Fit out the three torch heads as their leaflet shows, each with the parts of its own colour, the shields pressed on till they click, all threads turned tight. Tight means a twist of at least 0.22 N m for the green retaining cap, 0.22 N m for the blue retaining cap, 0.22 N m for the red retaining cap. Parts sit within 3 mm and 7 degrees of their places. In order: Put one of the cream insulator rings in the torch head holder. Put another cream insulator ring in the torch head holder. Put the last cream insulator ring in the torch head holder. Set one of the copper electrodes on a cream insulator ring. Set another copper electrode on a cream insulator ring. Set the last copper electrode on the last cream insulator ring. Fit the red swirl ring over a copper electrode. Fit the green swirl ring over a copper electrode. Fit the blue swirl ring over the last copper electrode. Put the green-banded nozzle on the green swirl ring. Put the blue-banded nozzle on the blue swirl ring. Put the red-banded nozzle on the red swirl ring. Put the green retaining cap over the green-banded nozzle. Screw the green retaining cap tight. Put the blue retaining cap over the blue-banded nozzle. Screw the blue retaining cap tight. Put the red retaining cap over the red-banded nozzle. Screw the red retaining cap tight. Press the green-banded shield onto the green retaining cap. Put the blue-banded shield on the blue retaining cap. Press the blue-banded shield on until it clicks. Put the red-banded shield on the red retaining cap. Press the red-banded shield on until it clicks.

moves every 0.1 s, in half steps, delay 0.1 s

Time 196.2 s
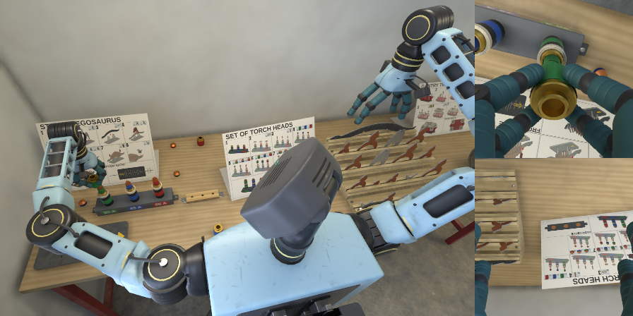C548 R598596385500600500402500479112t519434631i519566631m481566631r481434631e628579325 L379680385500600500411500455013t519514630i519485631m481485630r481515630e406633314

hold
hold
L502500499
L500504500
L500514500
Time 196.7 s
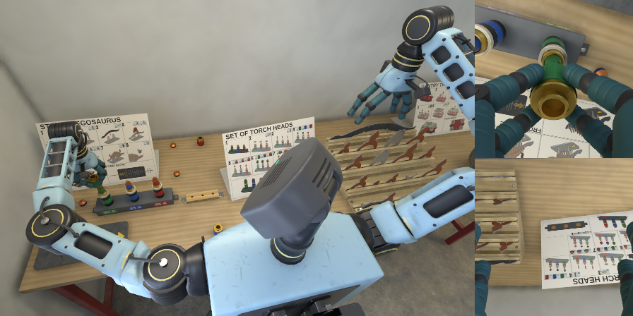C548 R598596385500600500402500479112t519434631i519566631m481566631r481434631e628579325 L379680385500600500411500455013t519514630i519485631m481485630r481515630e406633313

L502524499
L503530498
L503534498
L502532499502500499500
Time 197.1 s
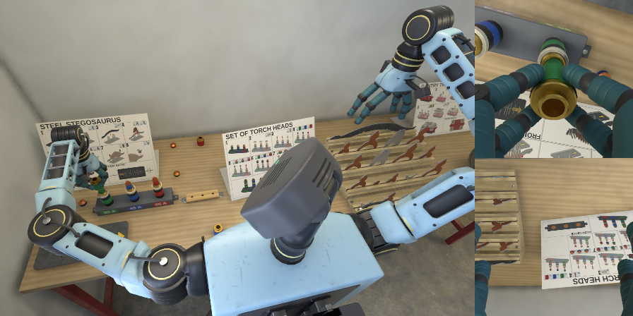C548 R598596385500600500402500479112t519434631i519566631m481566631r481434631e628579325 L379684386500600500411500455013t519514630i519485631m481485630r481515630e406634314

L502532496
L502526496
L502522496
L502516499
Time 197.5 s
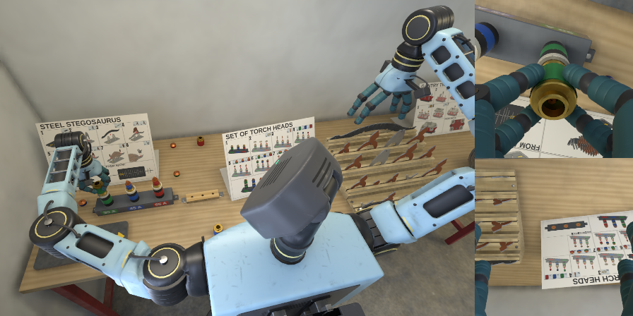C548 R598596385500600500402500479112t519434631i519566631m481566631r481434631e628579325 L379691386500600500411500455013t519514630i519485631m481485630r481515630e406636313

L502512499
L502508499
L503506498
hold
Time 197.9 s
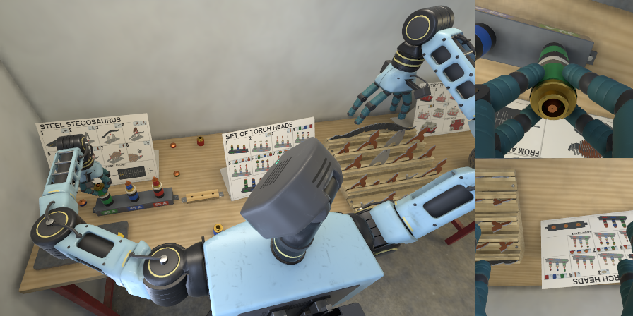C548 R598596385500600500402500479112t519434631i519566631m481566631r481434631e628579325 L379693386500600500411500455013t519514630i519485631m481485630r481515630e406637313

hold
L502500499500506500500
L502500499500542500500
L502502499500584500500
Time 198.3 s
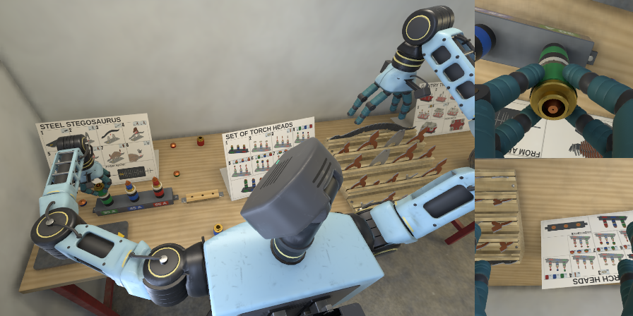C548 R598596384500600500402500479112t519434631i519566631m481566631r481434631e628579325 L379693386500600500409500458013t519514630i519485631m481485630r481515630e406637313

L502502499500614500500
L502500499500624500500
L502500499501626502500
L502500499501626502500
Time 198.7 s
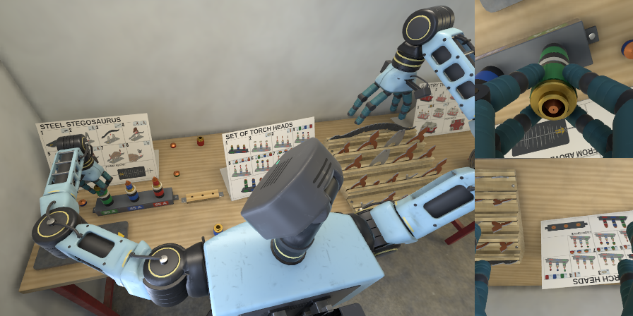C548 R598596384500600500402500479112t519434631i519566631m481566631r481434631e628579325 L379694386501600500403501523013t519514630i519485631m481485630r481515630e406637314

L501500497501628502500
L501500497500628500500
L501502497500626500500
L502500499500626500500
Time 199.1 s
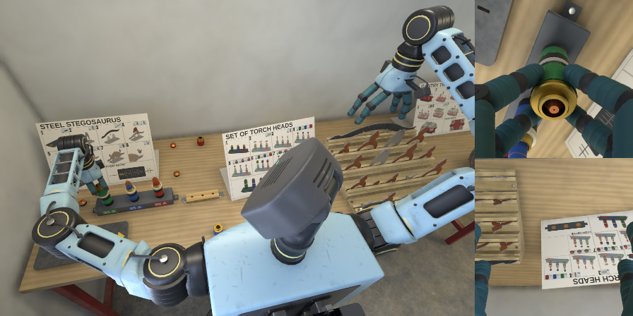C548 R598596385500600500402500479112t519434631i519566631m481566631r481434631e628579325 L379694386500600500440500580013t519514630i519485631m481485630r481515630e406637314

L502500499502626499500
L501500497502626499500
L501500497502626499500
L501502497501626502500
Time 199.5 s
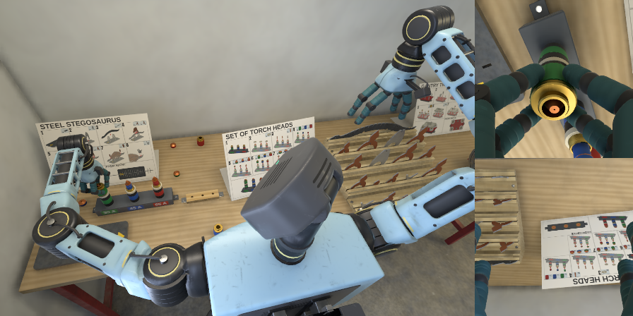C548 R598596384500600500402500479112t519434631i519566631m481566631r481434631e628579325 L379694386501600500523500597013t519514630i519485631m481485630r481515630e406637314

L501500497501626502500
L501500497500626500500
L501500497500626500500
L501502497500626500500
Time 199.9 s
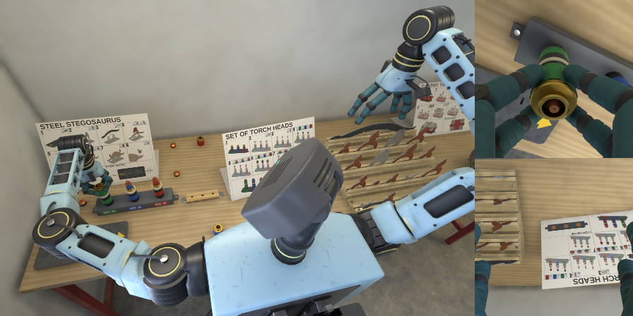C548 R598596385500600500402500479112t519434631i519566631m481566631r481434631e628579325 L380694386500600500585500553013t519514630i519485631m481485630r481515630e406637314

L501502497500626500500
L501500497500626500500
L501500497500626500500
L501502497500626500500
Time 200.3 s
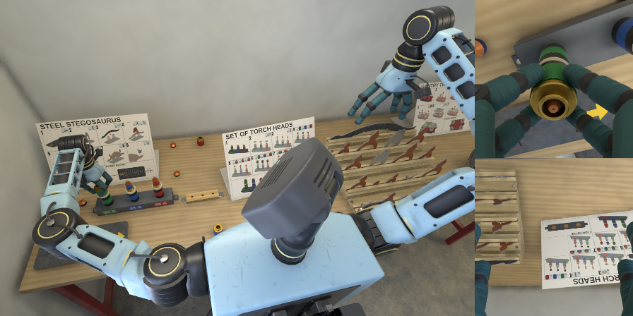C548 R598596385500600500402500479112t519434631i519566631m481566631r481434631e628579325 L380694386500600500597500477013t519514630i519485631m481485630r481515630e406638314

L501502497500626500500
L501502497500620500500
L501500497499584498500
hold
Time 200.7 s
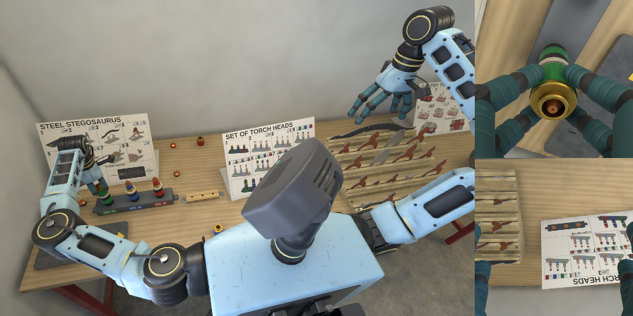C548 R598596384500600500402500479112t519434631i519566631m481566631r481434631e628579325 L380694386500600500556501417013t519514630i519485631m481485630r481515630e406638313

L502500499500512500500
hold
hold
Lt500492498i501514495m501514495r501487495
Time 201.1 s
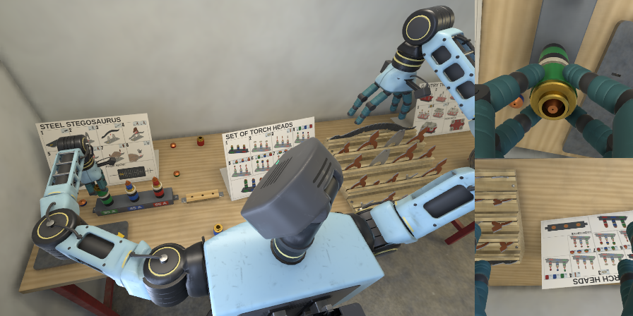C548 R598596385500600500402500479112t519434631i519566631m481566631r481434631e628579325 L380694386500600500546500411013t519514630i519485631m481485630r481515630e406638313

L501502497500498500500t500497499i500505498m500505498r500495498
L501502497500496500500t500501500i500499500m500499500r500501500
L501502497500488500500t500503500i500497500m500497500r500503500
L502502499500452500500t500505500i500495500m500495500r500505500
L502502499500408500500t500508500i500493500m500493500r500508500
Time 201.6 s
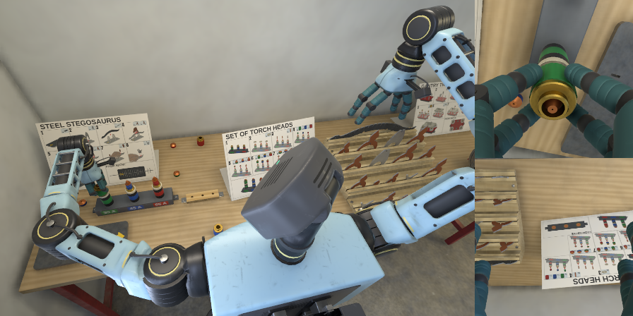C548 R598596384500600500402500479112t519434631i519566631m481566631r481434631e628579325 L380694386500600500548500412016t519516631i519483631m481483630r481516630e406638313

L502500499500380500500i500493500m500493500r500509501
L501498497500368500500i500496500m500497501r500504501
L501496497500366500500t500501500i500499500
L502496499500366500500
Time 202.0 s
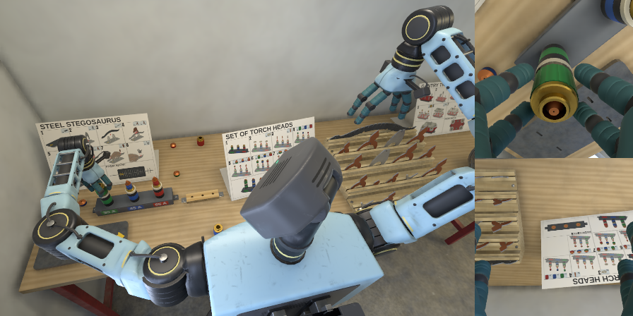C548 R598596385500600500402500479112t519434631i519566631m481566631r481434631e628579325 L379694386500600500591500459032t519524631i519476631m481476631r481525631e406638314

L502498499500366500500r500499500
L502498499500366500500
L501500497500366500500
L503498498500368500500e500494500
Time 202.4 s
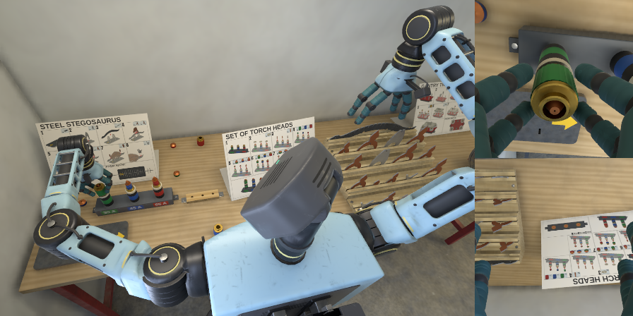C548 R598596385500600500402500479112t519434631i519566631m481566631r481434631e628579325 L379694386500600500591500541032t519524631i519476631m481476631r481524631e406639314

L503498498500366500500
L503498498500366500500
L501498497500366500500
L501498497500366500500
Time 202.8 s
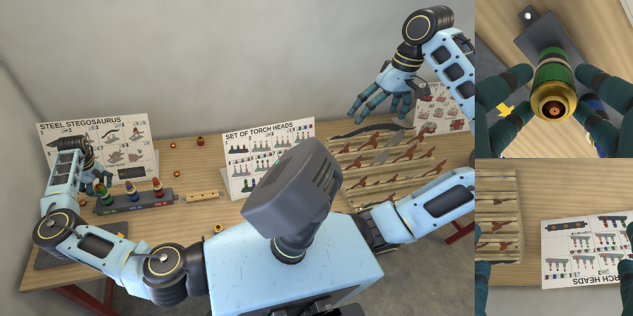C548 R598596384500600500402500479112t519434631i519566631m481566631r481434631e628579325 L380694386501600500532500595032t519524631i519476631m481476631r481524631e406638314

L502498499498366501500
L502498499498366501500
L503498498500366500500
L503500498500368500500
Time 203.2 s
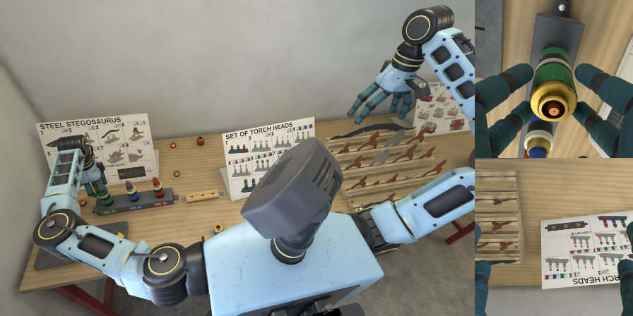C548 R598596385500600500402500479112t519434631i519566631m481566631r481434631e628579325 L379694386500600500451500587032t519524631i519476631m481476631r481524631e406638314

L502498496500368500500
L501498497500366500500
L502498499500366500500
L502498499500366500500
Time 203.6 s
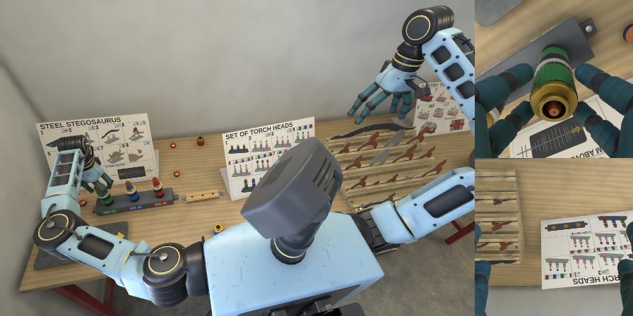C548 R598596385500600500402500479112t519434631i519566631m481566631r481434631e628579325 L379694386500600500406500533032t519524631i519476631m481476631r481524631e406639313

L502498499500366500500
L502498499500366500500
L502500499500366500500e501494502
L502500496502366499500
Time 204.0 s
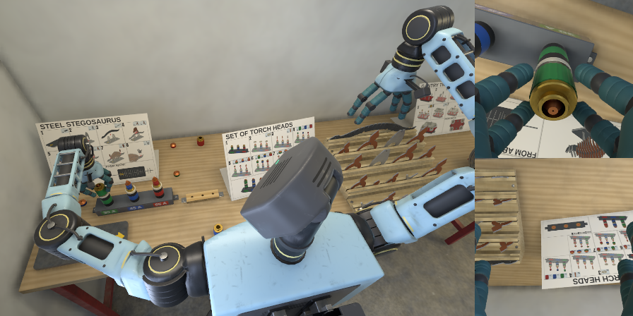C548 R598596385500600500402500479112t519434631i519566631m481566631r481434631e628579325 L379694386500600500412500453032t519524631i519476631m481476631r481524631e406640314

L501498497502366499500
L501498497500374500500
L501498497499412498500
hold
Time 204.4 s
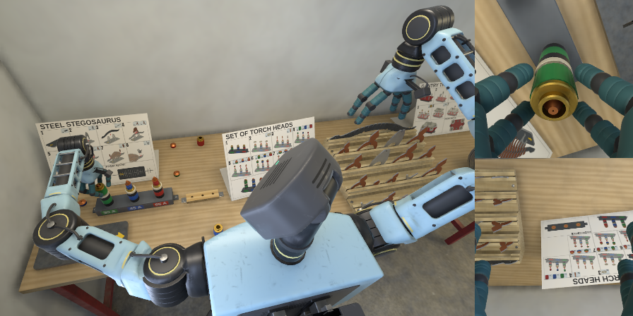C548 R598596384500600500402500479112t519434631i519566631m481566631r481434631e628579325 L379694386500600500485500401032t519524631i519476631m481476631r481524631e406639314

hold
hold
L502498499501500502500
hold
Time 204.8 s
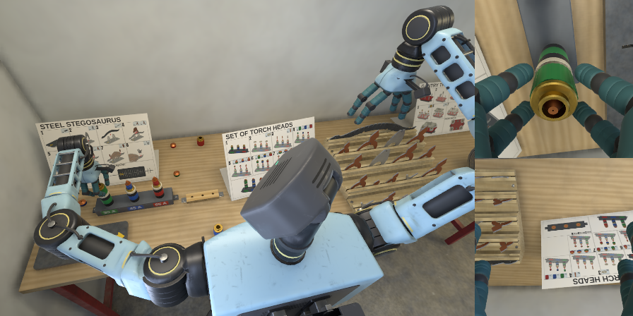C548 R598596385500600500402500479112t519434631i519566631m481566631r481434631e628579325 L379694386501600500504500400032t519524631i519476631m481476631r481524631e406639314

hold
Lt500495500i500506500m500506500r500494500
L503498498500502500500t500489500i500511500r500489500
L502498496500504500500i500507500m500506500r500495500
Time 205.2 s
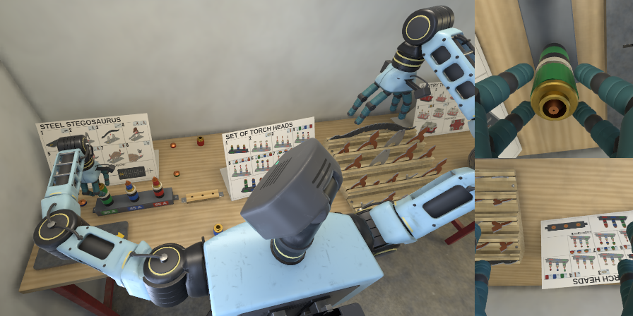C548 R598596385500600500402500479112t519434631i519566631m481566631r481434631e628579325 L379694386500600500504500400029t519523631i519477631m481477631r481523631e406639314

L502498496500512500500t500496500i500505500m500506500r500495500
L502498499500548500500i500504499m500504499r500496499
L502498499500590500500t500494498i500512496m500510496r500489496
L502498499500620500500t499491496i500516493m500513494r500485494
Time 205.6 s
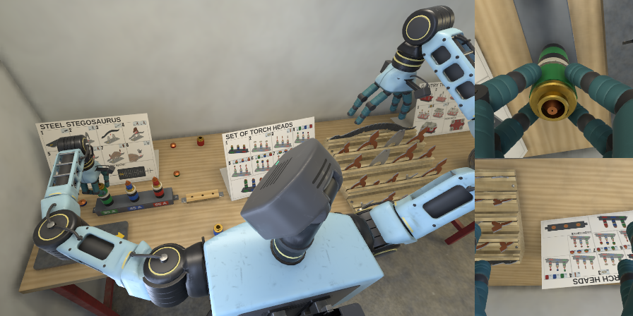C548 R598596384500600500402500479112t519434631i519566631m481566631r481434631e628579325 L379694386500600500498500400017t519516631i519482632m481483632r481517631e406639314

L502498499500632500500t499490496i500516493m500514494r500484493
L501498497500634500500t499490496i500517493m500515494r500483493
L502498499500634500500t500489495i500519492m500516493r500482492
L502496499500634500500
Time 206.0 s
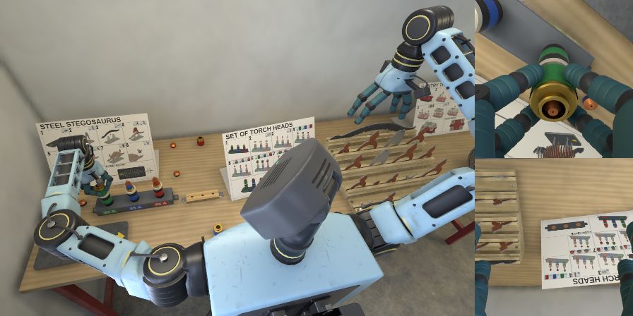C548 R598596385500600500402500479112t519434631i519566631m481566631r481434631e628579325 L379694386500600500426500433014t519515630i519485631m481485630r481515631e406639314

L502496499501634502500
L502496499503634501500
L502496496502634499500
L501496497500634500500
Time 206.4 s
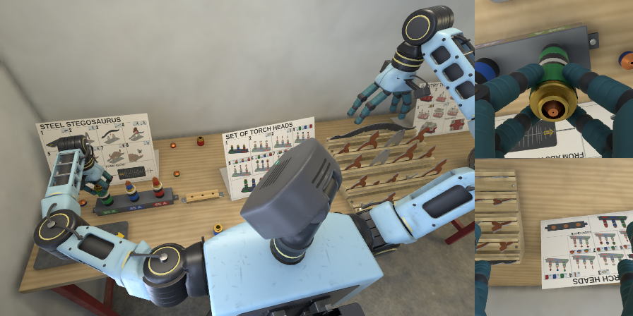C548 R598596385500600500402500479112t519434631i519566631m481566631r481434631e628579325 L379694386500600500400500510013t520514630i519485631m481485630r481515630e406639314

L501496497501634502500
L502496496501634502500
L501496497501634502500
L501496497500634500500
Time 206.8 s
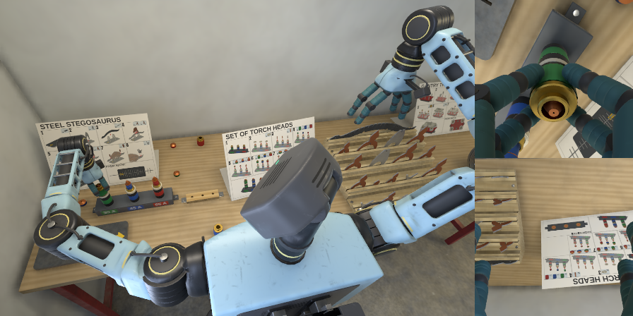C548 R598596385500600500402500479112t519434631i519566631m481566631r481434631e628579325 L379694386501600500440500580013t520514630i519485631m481485630r481515630e406639313

L501496497500634500500e502494506
L501496497502634499500
L501496497503634501500
L501496497503634501500
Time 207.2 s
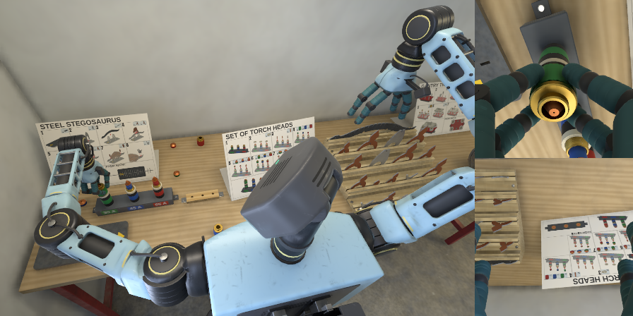C548 R598596385500600500402500479112t519434631i519566631m481566631r481434631e628579325 L380694386501600500519500598013t519514630i519485631m481485630r481515630e406639314

L501496497501634502500
L501496497500634500500
L501496497500634500500
L501496497500634500500
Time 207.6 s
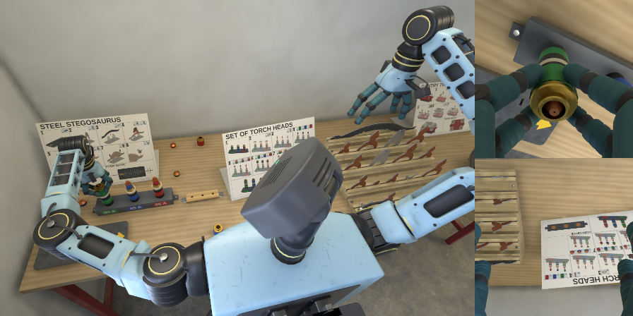C548 R598596385500600500402500479112t519434631i519566631m481566631r481434631e628579325 L380695386500600500585500552013t520514630i519485631m481485630r481515630e406638314

L501496497502634499500
L501494497502634499500
L502494499500632500500
L502494499500634500500
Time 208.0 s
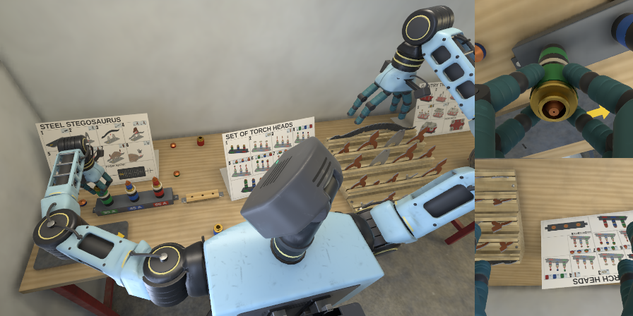C548 R598596385500600500402500479112t519434631i519566631m481566631r481434631e628579325 L379695386500600500598500482013t520514630i519485631m481485630r481515630e406639313

L502494499500626500500
L502494499500588500500
L502494499500544500500
hold
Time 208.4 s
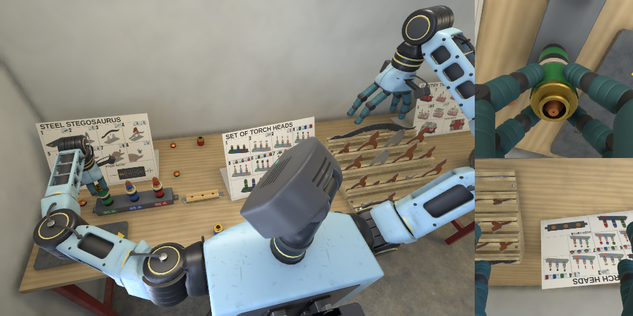C548 R598596385500600500402500479112t519434631i519566631m481566631r481434631e628579325 L379695386500600500552500415013t520514630i519485631m481485630r481515630e406639314

Lt499490496i501519491r501482492
hold
Lt499492497i501515493m501512495r501486494
Lt500497499i500505498m500504498r500495498
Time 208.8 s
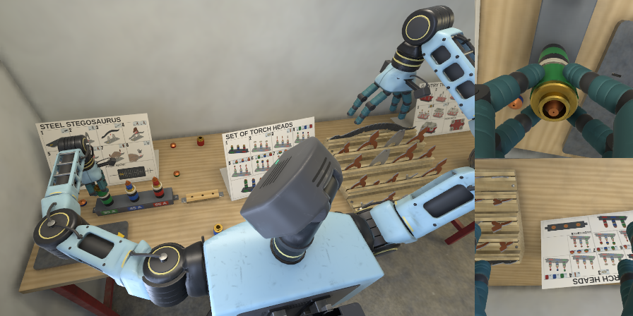C548 R598596385500600500402500479112t519434631i519566631m481566631r481434631e628579325 L379695386500600500546499411013t519515630i519485631m481485630r481515631e406639314

L501494497500496500500t500501500i500499500m500499500r500501500
Lt500503500i500497500m500497500r500503500
L503496498501488502500t500504500i500495500m500495500r500504500
L503496498501452502500t500507500i500492500m500493500r500507500e499492498
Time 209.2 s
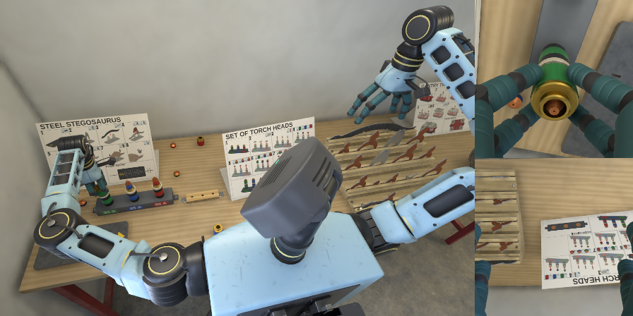C548 R598596385500600500402500479112t519434631i519566631m481566631r481434631e628579325 L379694386500600500548499412019t520518631i519483631m481483631r481518631e406638314

L502498496500408500500t499506500r500507500
L501498497500380500500t499503500i500496500r500504500
L502500499500368500500i500499500r500501500
L502498499500366500500
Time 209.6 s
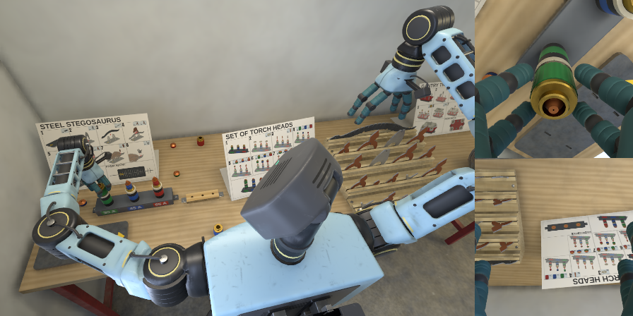C548 R598596384500600500402500479112t519434631i519566631m481566631r481434631e628579325 L379694386500600500587500450032t519524631i519476631m481477631r481524631e406638314

L503498498500366500500
L502498496500366500500
L502498496500366500500
L501498497500366500500
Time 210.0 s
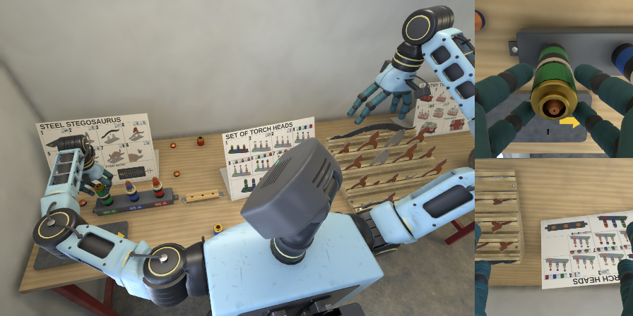C548 R598596385500600500402500479112t519434631i519566631m481566631r481434631e628579325 L379694386500600500598500521031t519523631i519476631m481476631r481524631e406638314

L502498499500366500500
L502498499500366500500
L502498499500366500500
L502498499498366501500
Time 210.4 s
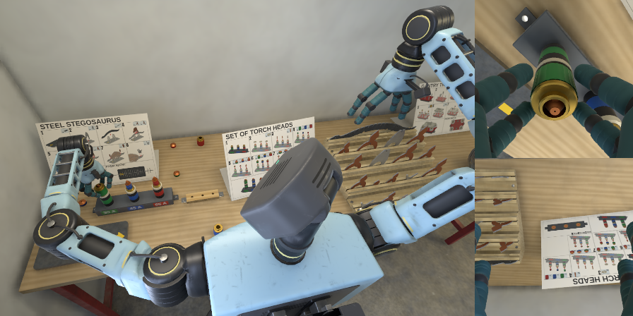C548 R598596385500600500402500479112t519434631i519566631m481566631r481434631e628579325 L379694386501600500550500586031t519523631i519476631m481476631r481524631e406639314

L502498499498366501500
L503498498498368501500
L503498498500368500500
L502498496500366500500e500498500
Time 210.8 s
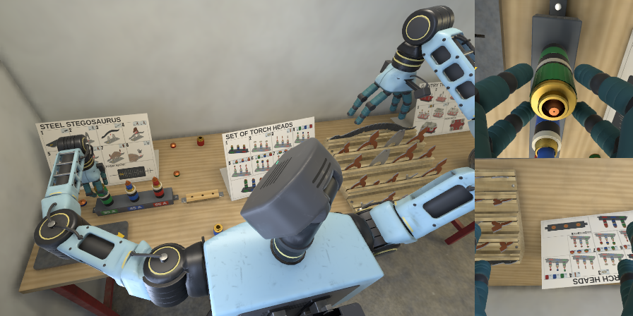C548 R598596385500600500402500479112t519434631i519566631m481566631r481434631e628579325 L379694386500600500470500595031t519523631i519476631m481476631r481524631e406639314

L501498497500366500500
L502498499500366500500
L502500499500366500500
L502500499500366500500
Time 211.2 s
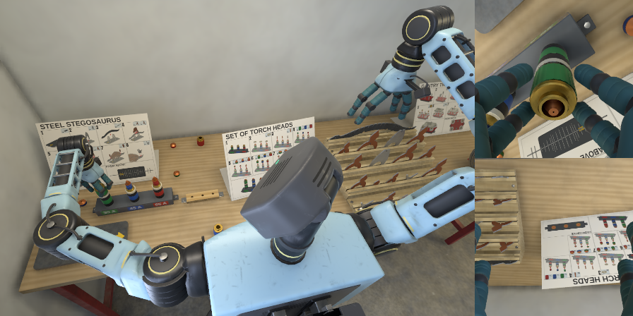C548 R598596384500600500402500479112t519434631i519566631m481566631r481434631e628579325 L379694386500600500405500533031t519523631i519476631m481476631r481524631e406639313

L502498499500366500500
L503498498500366500500
L502498496500366500500
L501498497499366498500e502498506
